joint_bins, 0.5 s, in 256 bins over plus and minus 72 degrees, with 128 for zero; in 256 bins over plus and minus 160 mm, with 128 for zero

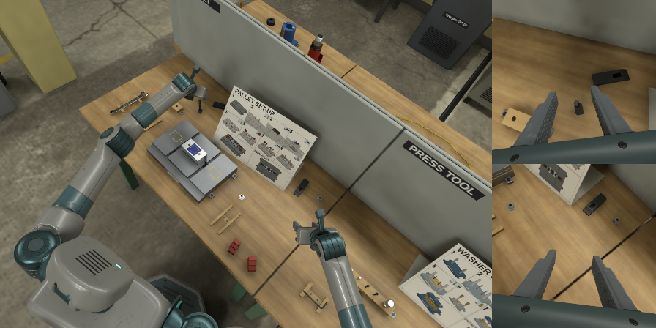R joints 85 83 -73 123 -93 69 16, 554 -414 182, 48 22 -85, 42 -91 0, 60. L joints 79 15 -54 43 -139 71 29, 961 254 127, 58 8 -81, 13 -99 0, 56. Torso joints 685. Base. Camera 86 -272 1239, 49 13 -86, 42 -90 10

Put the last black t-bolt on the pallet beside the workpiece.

128 128 128 128 128 128 128 119 123 127 127 126 127 121 129 55 128 128 128 128
